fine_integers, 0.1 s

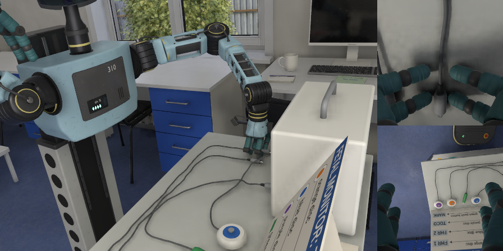R 294 -372 1272, 0 0 -100, 0 100 0, 112, tips 19 -66 131, 19 66 131, -19 66 131, -19 -66 131. L 476 281 792, -2 -1 -100, -9 100 0, 20, tips 19 18 109, 19 -18 109, -19 -17 109, -19 18 108. Base. Camera 883 -640 1379, -54 73 -42, 83 55 -10
29361,-37206,127245,0,-31404,-21,11170,1858,-6586,13115,1857,6571,13121,-1857,6571,13121,-1857,-6571,13121,47575,28074,79246,1406,-31209,82,1985,1858,1782,10893,1857,-1823,10908,-1857,-1740,10854,-1857,1784,10838,0,0,0

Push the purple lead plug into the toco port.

29411,-37190,127240,1,-31397,-12,11170,1858,-6583,13117,1857,6567,13123,-1857,6567,13123,-1857,-6567,13123,47574,28111,79079,1407,-31187,95,1202,1858,1315,10883,1857,-1322,10903,-1857,-1338,10934,-1857,1385,10936,-8,-5,0
